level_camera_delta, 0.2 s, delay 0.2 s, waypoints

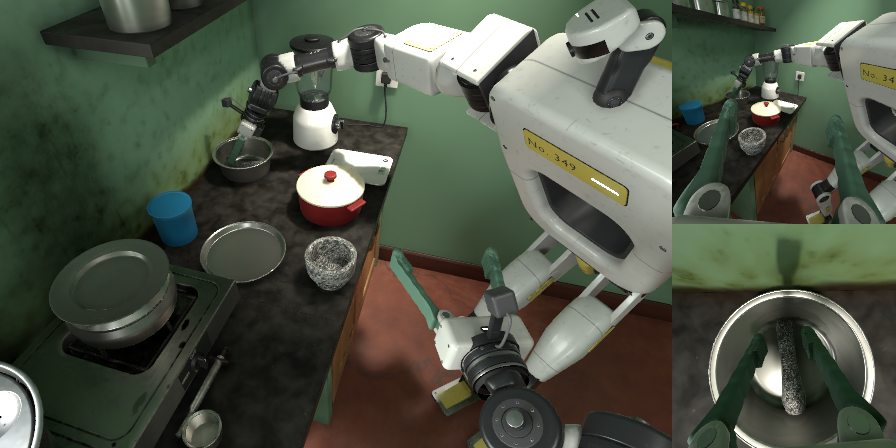R -340 780 1195, -49 87 6, 12 0 99, 50. L 156 444 406, -12 7 99, 99 9 11, 124. Camera 845, 0 68 74, 100 0 0

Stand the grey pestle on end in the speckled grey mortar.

R496522501501500500494 L500500500
